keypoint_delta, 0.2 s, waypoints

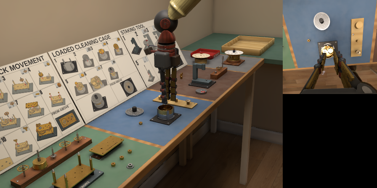R 73 477 1175, 0 100 0, 59 0 81, 27. Base. Camera 562, -2 37 93, 100 5 0

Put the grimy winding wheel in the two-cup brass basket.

R536498540497500494505500505 B500500500
